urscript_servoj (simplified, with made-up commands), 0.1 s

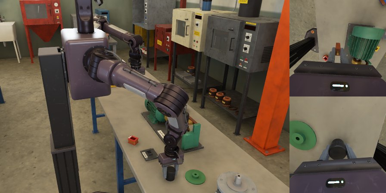R joints 74 57 -126 100 -43 -16 -141, 352 -303 26, 0 0 -100, -100 0 0, 47. L joints 116 64 -125 125 -74 3 59, 377 263 272, 0 0 -100, 100 0 0, 15. Torso joints 856. Base. Camera -99 -1091 850, 34 84 -42, 93 -36 1
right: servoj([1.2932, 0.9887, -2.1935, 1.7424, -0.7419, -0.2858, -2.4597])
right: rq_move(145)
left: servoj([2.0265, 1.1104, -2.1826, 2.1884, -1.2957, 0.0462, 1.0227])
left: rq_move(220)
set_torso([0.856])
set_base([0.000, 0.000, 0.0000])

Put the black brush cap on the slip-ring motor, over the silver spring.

right: servoj([1.3502, 1.0413, -2.1788, 1.8161, -0.8080, -0.2908, -2.4442])
right: rq_move(169)
left: rq_move(237)
set_base([0.000, 0.000, -0.0001])
